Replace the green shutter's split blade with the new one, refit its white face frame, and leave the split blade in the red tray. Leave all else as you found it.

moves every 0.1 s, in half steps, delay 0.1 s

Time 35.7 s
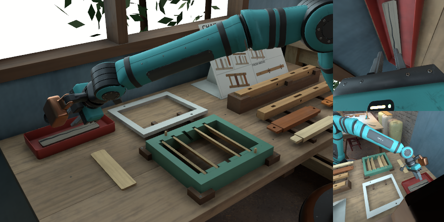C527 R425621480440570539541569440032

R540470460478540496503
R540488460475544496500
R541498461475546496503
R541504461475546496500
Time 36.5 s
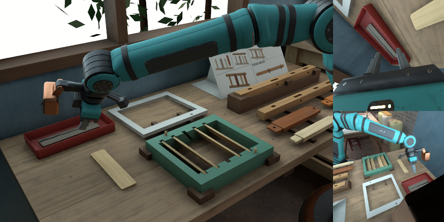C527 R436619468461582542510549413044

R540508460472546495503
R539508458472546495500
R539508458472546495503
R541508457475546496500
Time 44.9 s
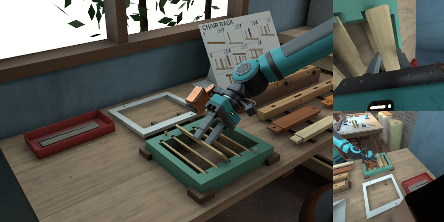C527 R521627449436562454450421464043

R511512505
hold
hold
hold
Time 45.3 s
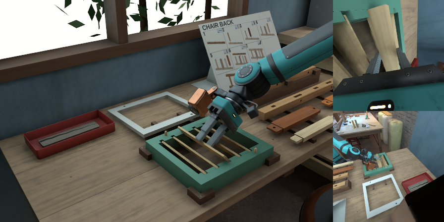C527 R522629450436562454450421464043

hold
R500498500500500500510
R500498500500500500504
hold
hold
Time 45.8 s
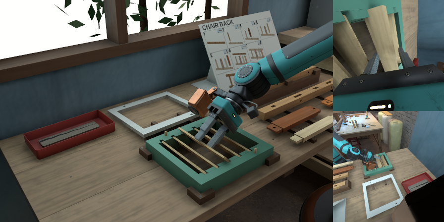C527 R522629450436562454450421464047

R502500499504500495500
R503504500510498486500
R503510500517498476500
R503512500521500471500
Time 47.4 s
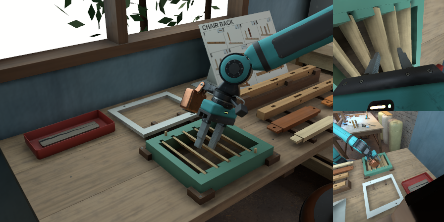C527 R524632451463589473428455448047

hold
R511462509
R520432518501498502500
R519418533505488507500
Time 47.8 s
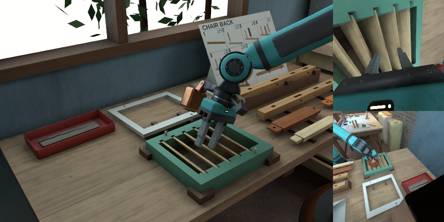C527 R524630452463589474428455447047

R511430546511474512500
R496456554513464515500
R486476556515460518500
R481490557517458520500
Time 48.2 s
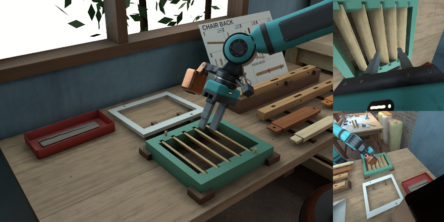C527 R526620459461588473438454436047

R480494555517458520500
R480496555518458519500
R480498555518458519500
R480498555518458522500
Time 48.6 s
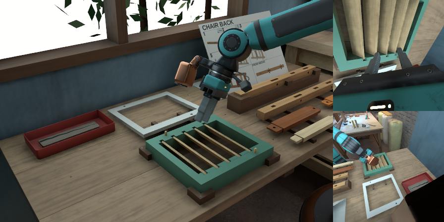C527 R522619467459587472460455420047

R480498555518458522503
R480498555518458522500
R482498554518458519500
R481498553518458519500
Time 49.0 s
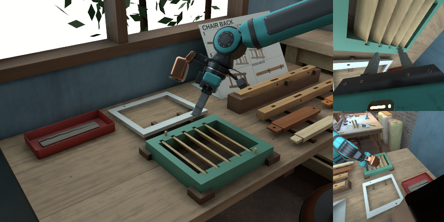C527 R519619476456585470485460410050

R481498553517456520500
R479498554517456520500
R480498555517456520500
R479498554517458520500
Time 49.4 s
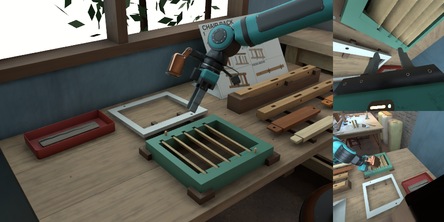C527 R515619486454583467514470406050

R481498553517458520500
R481498553517458520500
R481500553518458519500
R479506549518458519500
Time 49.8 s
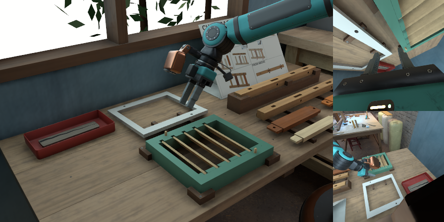C527 R512619493454581464536480409050

R476518546517460520500
R471548528514466517500
R468568510511476512500
R476560500
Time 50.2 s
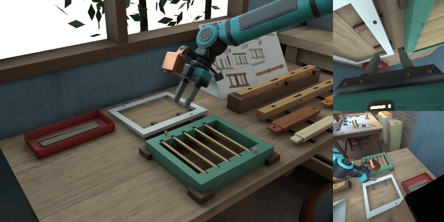C527 R508623500453580461555492417050

R486536498502494503500
hold
hold
hold
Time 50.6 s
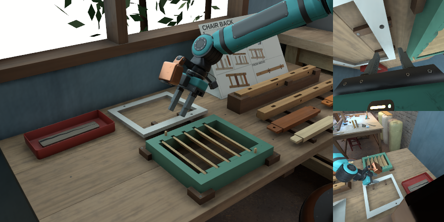C527 R505630500454579461559494419050

hold
R493512490
R487526485
R486536483
R489536488
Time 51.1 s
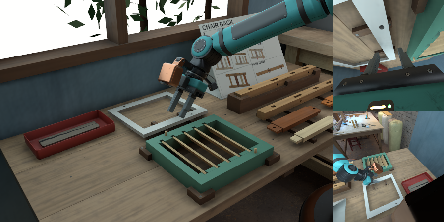C527 R504631499454579461559494419050

R497526492
hold
hold
hold
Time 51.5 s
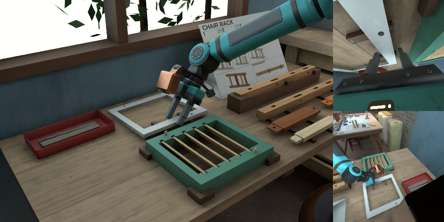C527 R503637498454579461559494419050

hold
R502498499500500500460
R502496499500500500460
R502496499500500500460
R502496499500500500468
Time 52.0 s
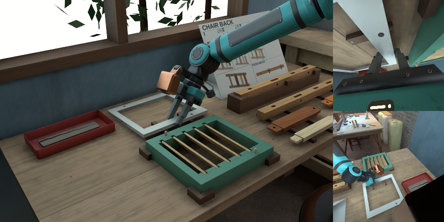C527 R503637498454579461559494419032

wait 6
R500496497
hold
hold
R502466499502500503500
R503434498505500504500
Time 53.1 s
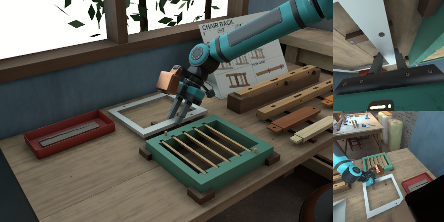C527 R503637497454579460559494419031

R508398487506500505500
R516386471509502506500
R535406441509500506500
R553436412
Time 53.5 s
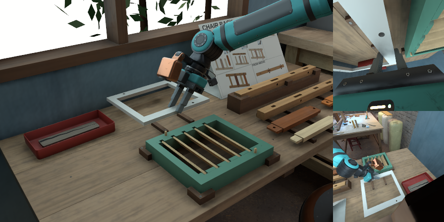C527 R504623495452580463559498419031

R565466388
R572486376
R574494372
R576498371
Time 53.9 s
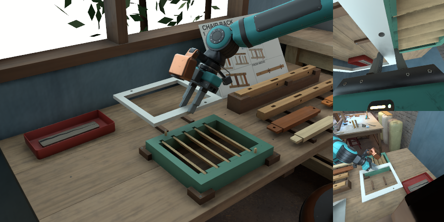C527 R514617478451580465559500419031

R577498373
R577500373
R577500373
R577500373
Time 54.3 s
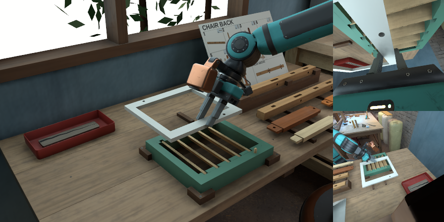C527 R525618458451580465559500419031

R577500373
R573504378
R561520399
R546534426
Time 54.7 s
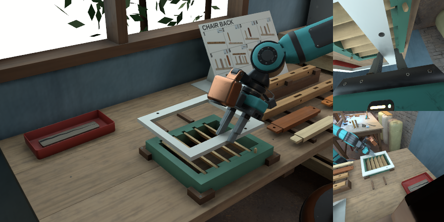C527 R537618439451580465559500419031

R528534456
hold
hold
hold
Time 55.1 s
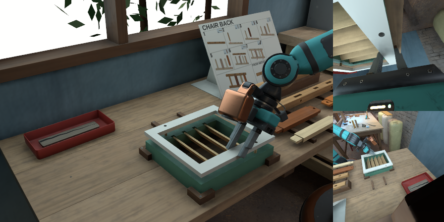C527 R541623431451580464559500419031

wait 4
R501498502
hold
hold
hold
R501502502501502502500
R501508502
R501514502
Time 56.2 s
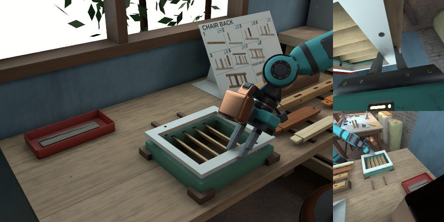C527 R541624431451580464559500419031

R501516502
R503520500
R503520500
R503518500
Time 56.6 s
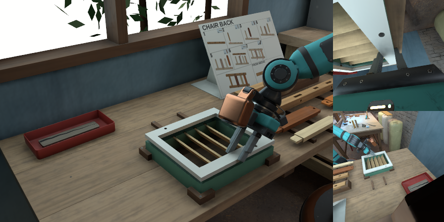C527 R541627431450579465558501419031

R501508502
hold
hold
R501500502500500500521
hold
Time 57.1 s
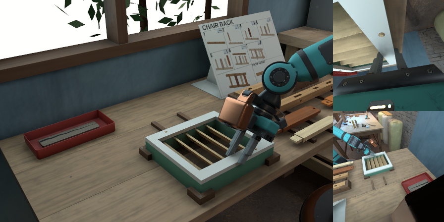C527 R541629431450579465558500419031

hold
hold
R503494500
R508472504
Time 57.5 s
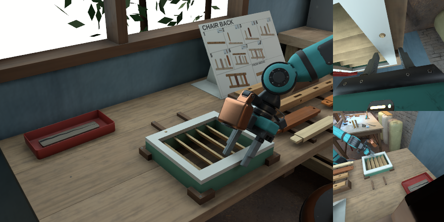C527 R541629432451579465558500419052

R517446510500500500515
R528422519
R540410526500500500535
R547402533
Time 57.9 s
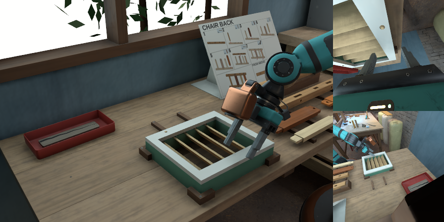C527 R544621433451579465558500419078

R553400536500500500522
R556400539
R555404537
R541428527
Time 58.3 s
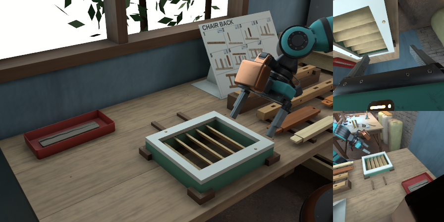C527 R552606439450579464558500419110

hold
hold
hold
hold
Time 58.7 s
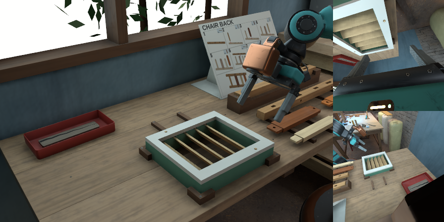C527 R555599442451579464558500419110

hold
hold
hold
hold
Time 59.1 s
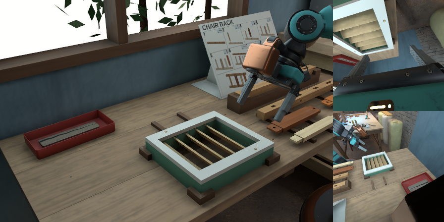C527 R555599442451579465558500419110

hold
hold
hold
hold
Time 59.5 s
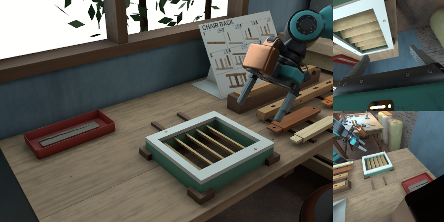C527 R555599442451579465558500419110

done
